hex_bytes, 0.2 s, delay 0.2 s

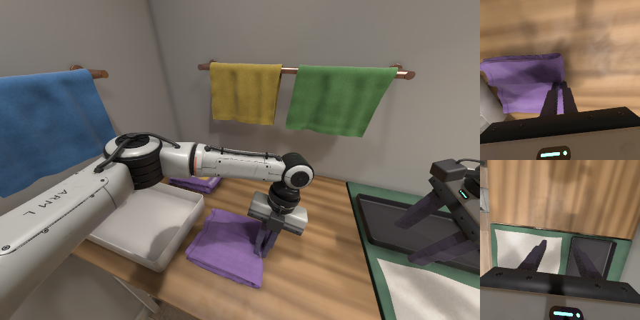R 371 344 188, -5 99 11, 34 -9 94, 69. L 58 460 224, -21 97 -15, 94 16 -32, 12. Base. Head 10 35. Camera 1257, 0 57 82, 100 0 0

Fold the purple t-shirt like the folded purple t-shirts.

80080080080080080076E8027E880580580780AF11800800800800800
